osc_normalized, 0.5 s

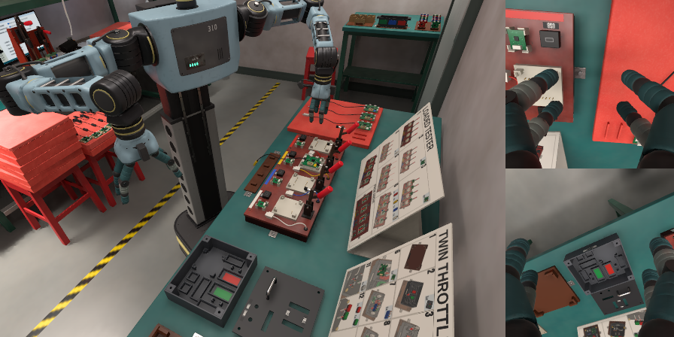R 417 -359 258, 0 0 -100, 0 100 0, 112, tips 19 -66 131, 19 66 131, -19 66 131, -19 -66 131. L 330 340 123, 0 -2 -100, -47 88 -1, 60, tips 19 38 131, 19 -38 131, -19 -37 131, -19 38 131. Base. Camera 981 -472 707, -62 46 -64, 62 78 -5

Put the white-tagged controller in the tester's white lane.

[0.000, 0.002, 0.000, 0.000, 0.000, 0.000, -1.00, 0.000, 0.000, 0.000, 0.000, 0.000, 0.000, 0.000, 0.000, 0.000, 0.000, 0.000, 0.000, 0.232, 0.682, -0.095, -0.030, -0.018, 0.041, -0.07, 0.000, 0.000, 0.000, 0.000, 0.000, 0.000, 0.000, 0.000, 0.000, 0.000, 0.000, 0.000, 0.000, 0.000, 0.000]
